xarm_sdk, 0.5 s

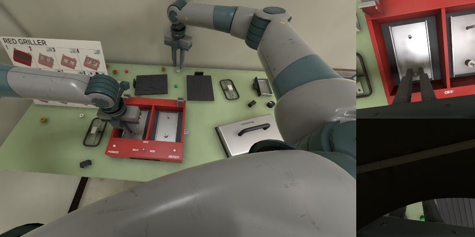R 730 -227 52, 0 0 -100, -69 -72 0, 30. L 408 89 46, 0 0 -100, -39 -92 0, 17. Base. Camera 119 -21 588, 46 -16 -87, -32 -95 0
right.set_servo_cartesian([729.7, -226.9, 52.4, 179.9, 0.2, -44.0])
right.set_gripper_position(202)
left.set_servo_cartesian([408.5, 88.7, 45.5, 179.9, -0.2, -23.1])
left.set_gripper_position(112)
base.move(0.0, 0.0, 0.0)

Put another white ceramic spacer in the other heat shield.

right.set_servo_cartesian([729.6, -226.9, 52.4, 179.8, 0.2, -44.0])
left.set_servo_cartesian([408.5, 88.8, 34.8, 179.9, -0.3, -23.1])
left.set_gripper_position(62)
base.move(0.1, 0.1, 0.0)
